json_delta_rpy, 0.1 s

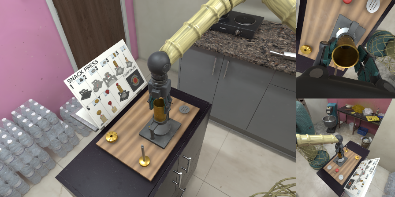R 736 -238 221, 0 0 -100, -98 19 0, 56. Camera 612 356 901, 20 -66 -72, -97 -23 -5

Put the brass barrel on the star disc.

{"arm": {"position": {"x": 0.0, "y": -0.1, "z": 0.0}, "grip": 0.61}}
